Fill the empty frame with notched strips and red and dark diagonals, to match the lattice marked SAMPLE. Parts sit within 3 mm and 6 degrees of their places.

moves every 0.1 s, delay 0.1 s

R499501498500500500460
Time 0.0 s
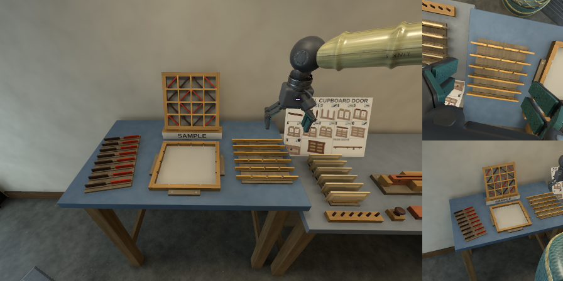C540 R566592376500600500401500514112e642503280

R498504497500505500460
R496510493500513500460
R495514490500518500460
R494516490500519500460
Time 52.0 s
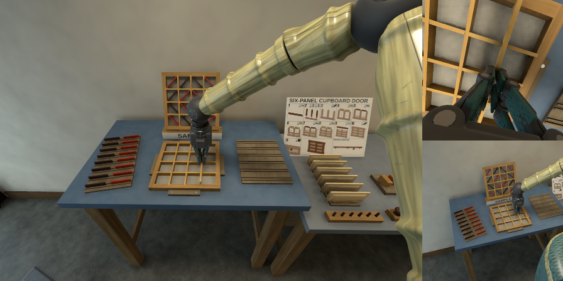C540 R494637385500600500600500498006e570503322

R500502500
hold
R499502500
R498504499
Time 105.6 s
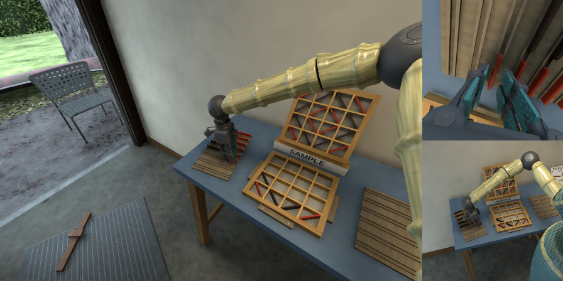C540 R518640391518598490546500589026e580523329

R497501500
R497500501500500499474
hold
R497500500500500500500
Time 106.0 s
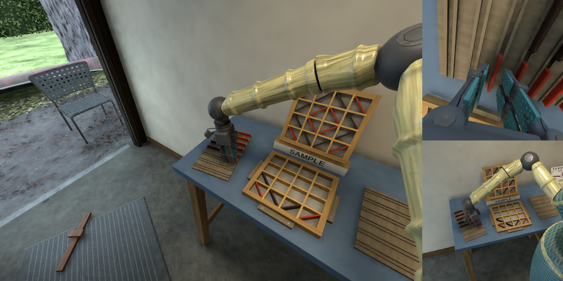C540 R518641391519598491546500589014e579523329

hold
R498499500
R498490500
R499481498500501500500
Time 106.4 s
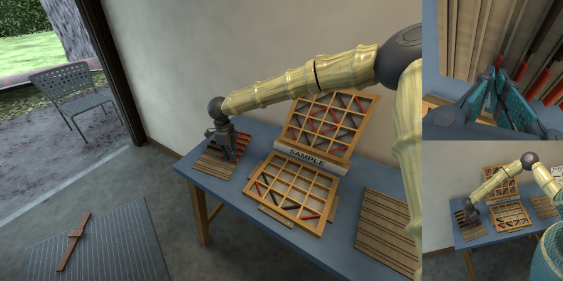C540 R518640391519598490546500589005e580522329

R509481489500507501500
R520488480500514501500
R526493476501517501500
R526497475501518501500e557504475
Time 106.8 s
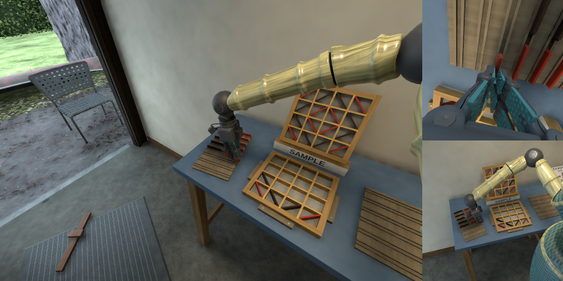C540 R525633385516598489558499582005e589516322

R525499475500518501500e557507474
R525499476500518501500e558511473
R526500476501518501500e559512471
R526500475501518501500e557512470
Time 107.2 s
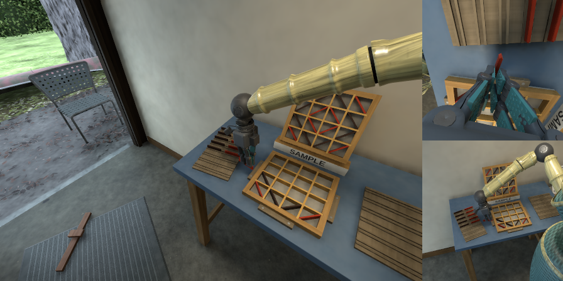C540 R537633374511599487578499563005e602510311

R526499476500518501500
R525499476501518501500
R525500476501517500500
R526500476501517500500
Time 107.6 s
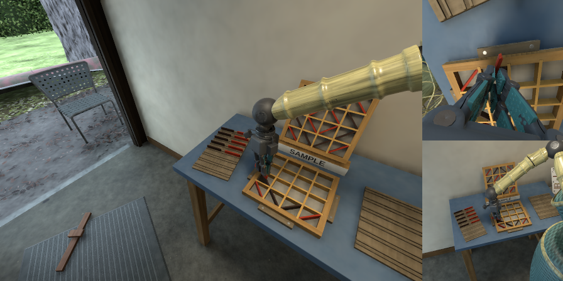C540 R548633364506599487591500542005e611508303

R524501478501516500500
R520502481501515500500
R514504486500511500500
R508504491500507500500
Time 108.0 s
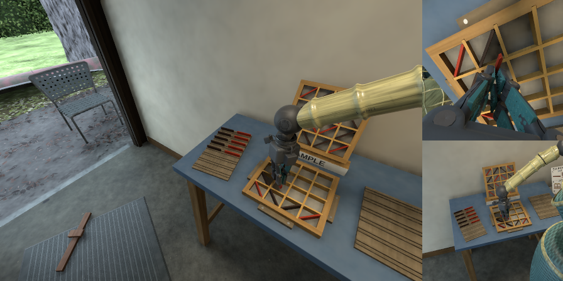C540 R561634354502599488599500517005e623506289

R502503496
R498501499500501499500
hold
hold
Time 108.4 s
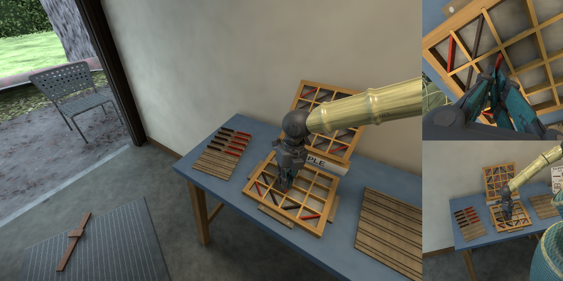C540 R563635351502599488599500512005e624506288

hold
hold
R496499501
hold
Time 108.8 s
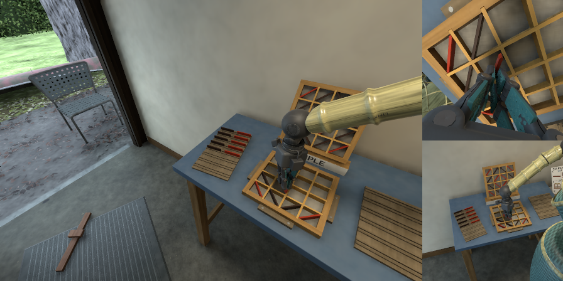C540 R563635352502599488599500512005e624506288

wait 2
R496502503
R495504504
R495505502
R497505499
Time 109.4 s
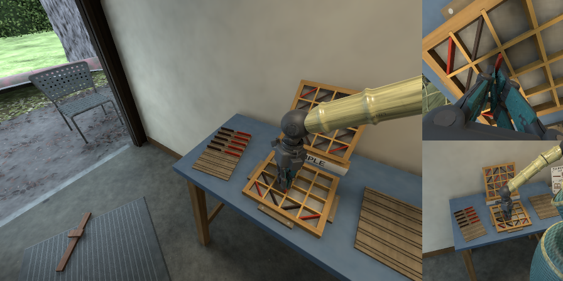C540 R562636352502599488599500512005e624506289

R497506500497500500500
R496507502494500500500
R496509503494500499500
R496509502496500499500
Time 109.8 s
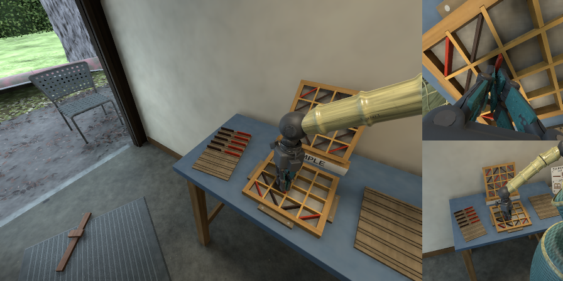C540 R562639352502598482599500512005e622509293

R497505501498500500500
R497502501
hold
hold
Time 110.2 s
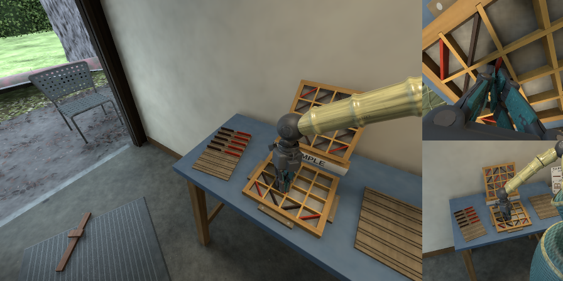C540 R562641353502598479599500512005e622510295

hold
R496500501500500500510
R496500501500500500506
hold
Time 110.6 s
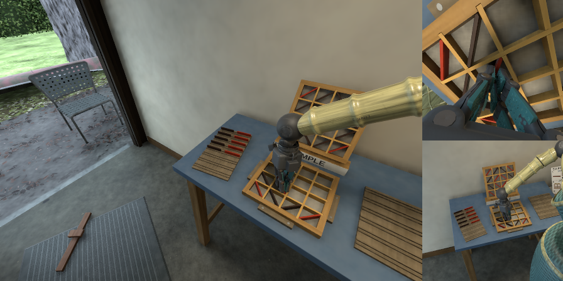C540 R562641353502598479599500512012e622510295

hold
R497498500
R496490501
R493482504500498500500
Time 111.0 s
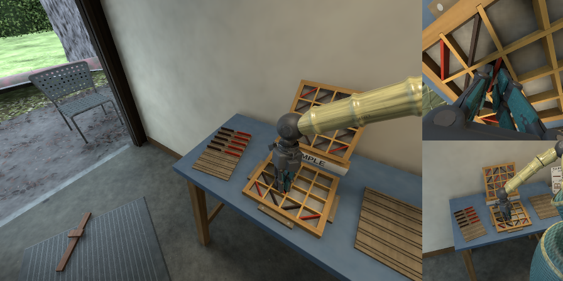C540 R562639353502598479599500512012e622509294

R485481513500492500500
R477484524500486500514
R472491530500483499500
R471497530500483500500
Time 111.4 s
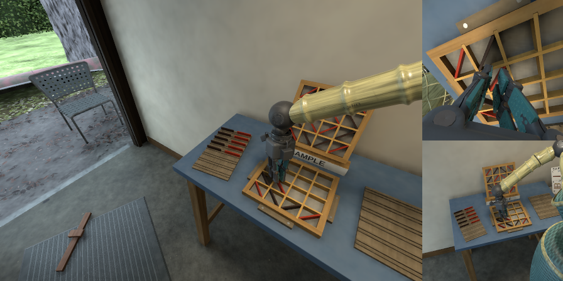C540 R555633361506598480595500530026e614508300

R471499530501483500500
R472500531501482500500
R471500531500482500500
R471500530500482500500
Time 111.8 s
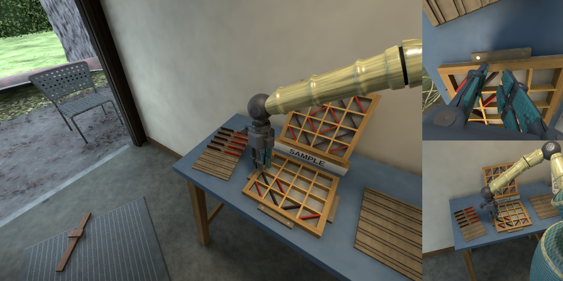C540 R544632375512598482584500554026e603512312

R472500530501482500500
R472500530501483501500
R471500530501482501500
R472501529501482500500
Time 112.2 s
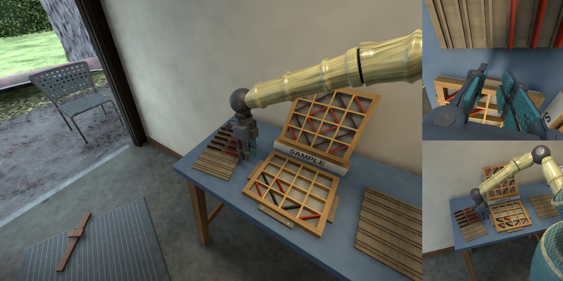C540 R534632387515598485569501573026e594515319

R474501527501484500500
R477501524501486500500
R483503518501489500500
R487503512500493500500
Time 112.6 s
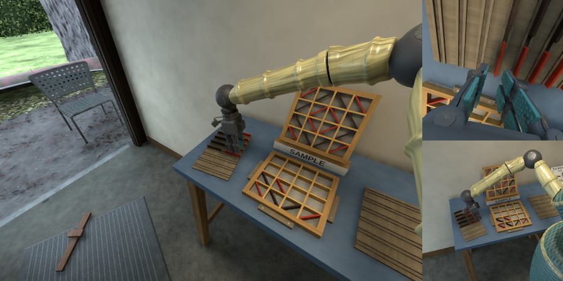C540 R524633399518598490548500587026e582521328

R492502506500496500500
hold
hold
hold
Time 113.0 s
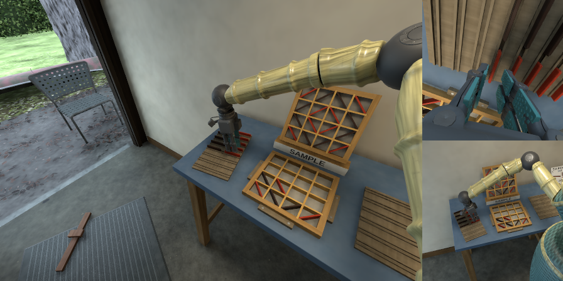C540 R522633400519598490545500589026e580522329

hold
hold
R498500499
R499500499
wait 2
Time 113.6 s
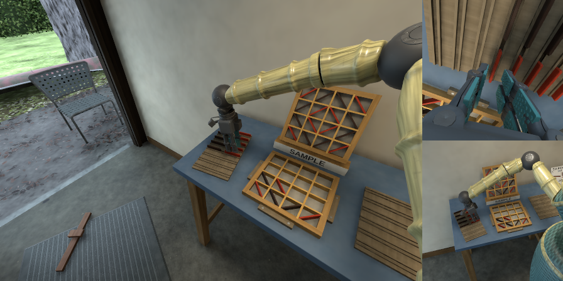C540 R522633400519598490545500589026e580522329

hold
R497511500
R497520500
R498519500
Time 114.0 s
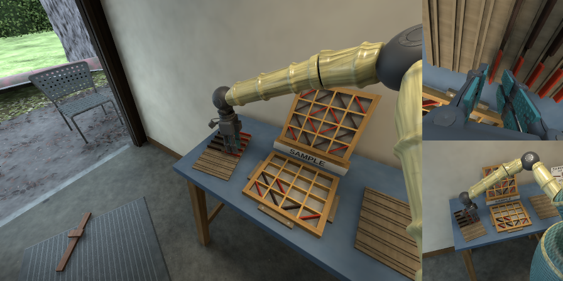C540 R522638400519598490545500589026e580524330

R498510500
R497503499
hold
R497500500500500500474
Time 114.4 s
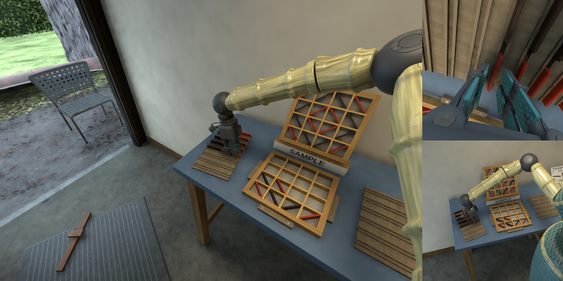C540 R522641400519598490545500589026e580526331

hold
R498500500
hold
R497499500
R498490500
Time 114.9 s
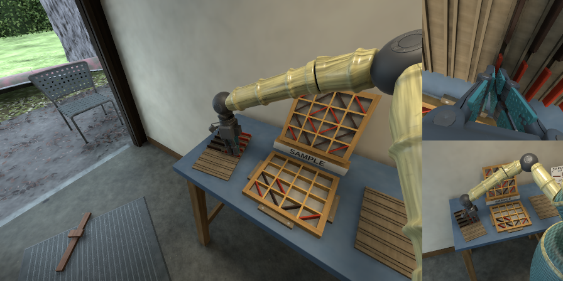C540 R523641400519598490545500589005e580526330

R500481497
R511481485501496501500
R523487474501492502500
R532493467500490502500
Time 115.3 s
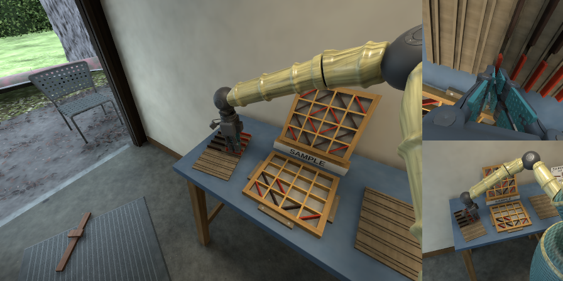C540 R525635397519598492543499590005e584521327

R534497464499489501500
R533499462499488501500
R534499461500488501500
R535500462500489501500
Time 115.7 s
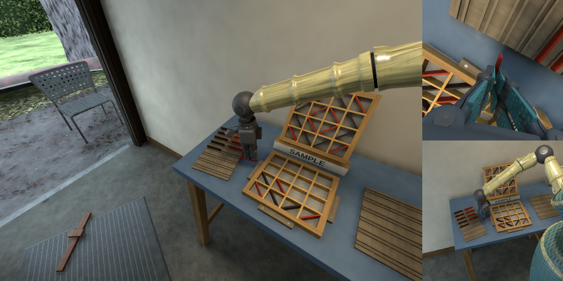C540 R542632380517599496525500597005e608516311

R534501463499489501500
R533501463499488501500
R534500462499488501500
R533500463499489501500
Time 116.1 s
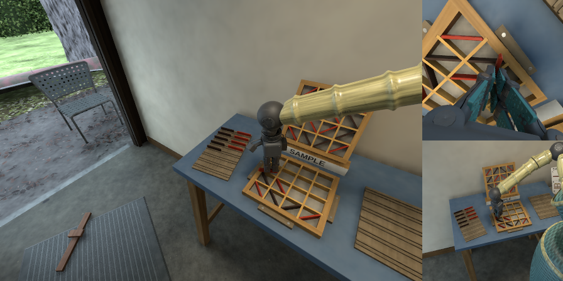C540 R559633363515599500507499600005e627516294

R531501466499490501500
R526502472499491501500
R520503476499492501500
R513504483499495500500
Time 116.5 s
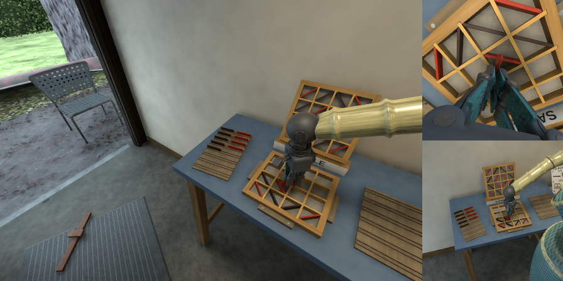C540 R572633349512599501493500600005e642520278

R508505489500497499500
hold
R497501500
R496500501499500500500
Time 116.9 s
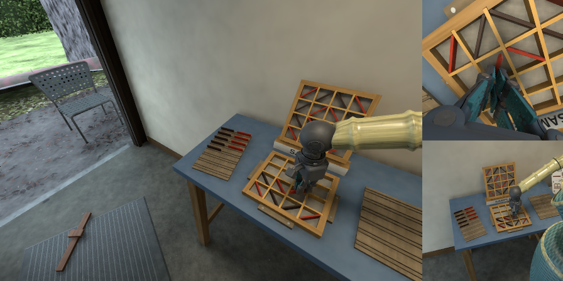C540 R576635344512599502488500599005e645522274

hold
hold
hold
R496499501
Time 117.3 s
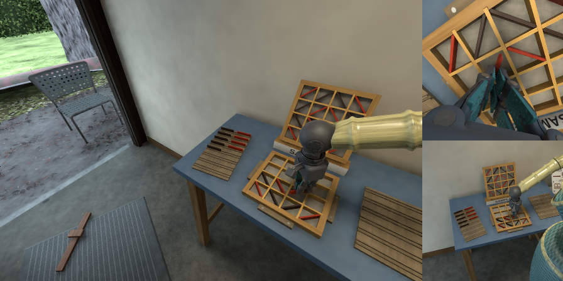C540 R576635344512599501488500599005e645522274

R495499502
R495499502
R495499501
hold
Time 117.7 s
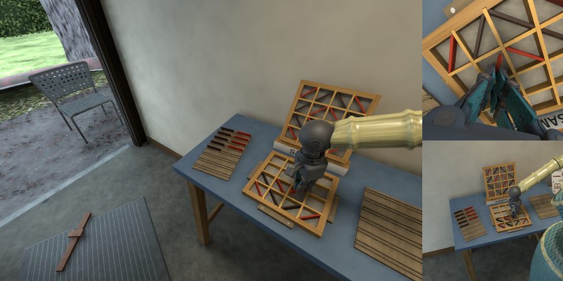C540 R576635345512599501488500599005e644522275

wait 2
R495502501
R494504501
R496506502
R498506501
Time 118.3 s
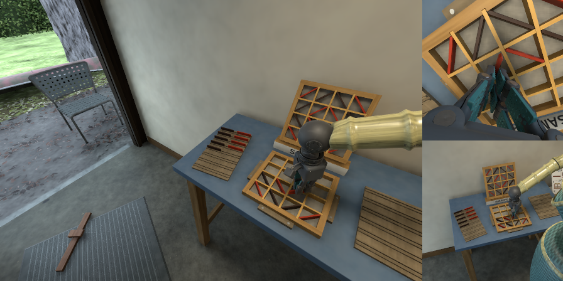C540 R576635345512599501488500599005e644522276

R497506500501500497500
R495507500502500494500
R494509501501500494500
R494510501500500496500
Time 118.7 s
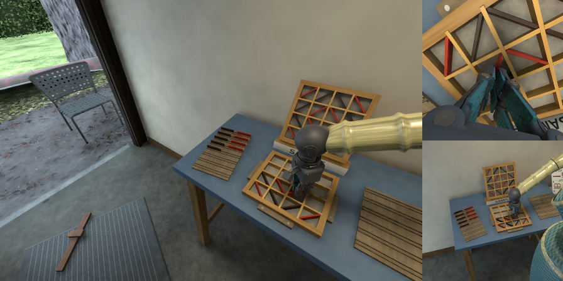C540 R576639345518598503488499599005e641521280

R496506500500500498500
hold
hold
hold
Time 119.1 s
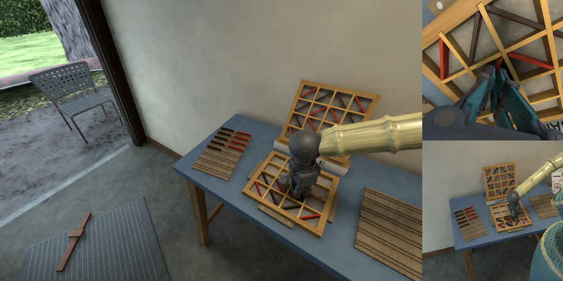C540 R575641345520598503488499599005e640521282

hold
R496500501
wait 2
R496501500500500500510
R496501500500500500506
hold
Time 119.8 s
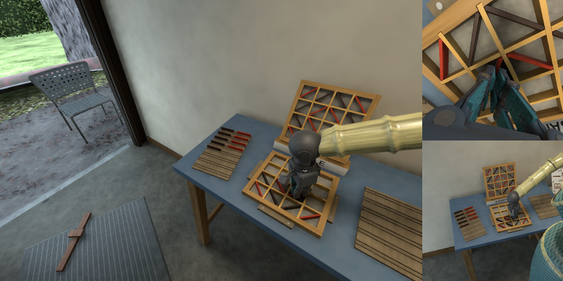C540 R575641345520598503488499599009e639521282

hold
R496495501
R495486502
R487480508499502500500
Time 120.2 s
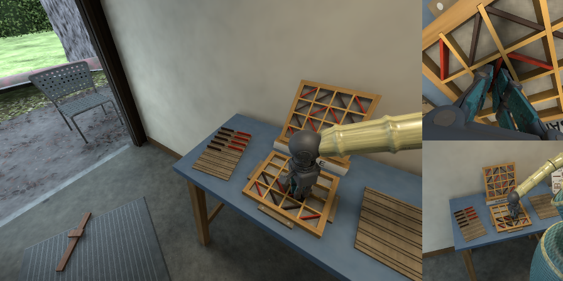C540 R575640345520598503488499599012e639520281

R475481519499505500500
R465488529500508500514
R460495533500509500500
R458497534500509500500
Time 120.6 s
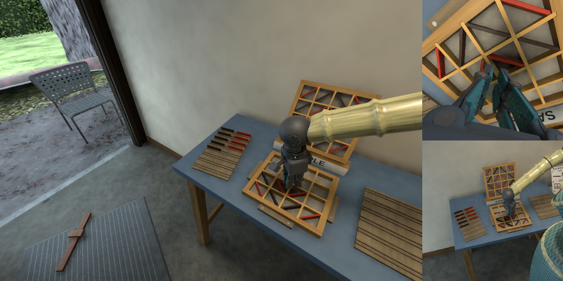C540 R565633354521598501497500600022e627514293

R458499534500509500500
R457500535500509501500
R458501535500509501500
R459500535501509501500
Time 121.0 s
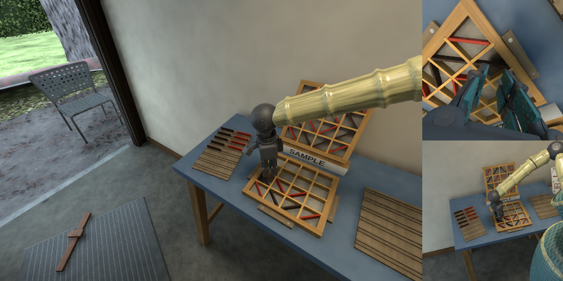C540 R548633369521598497510501599026e608514309

R459500534501508500500
R459500534501509500500
R459500535501509500500
R459500534500509501500
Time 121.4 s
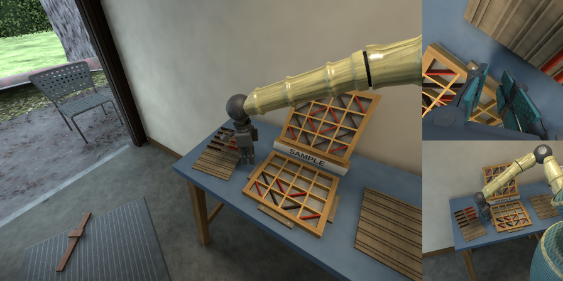C540 R531632384521598495524500597026e590517322

R460501534500509501500
R461501534501508500500
R462501532501508500500
R465501528501508500500
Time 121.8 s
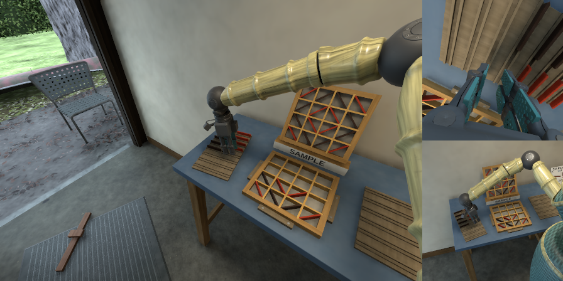C540 R516632398520598492535500594026e577521329

R471501524501506500500
R478502519501504501500
R484503514501503501500
R490503508501502500500
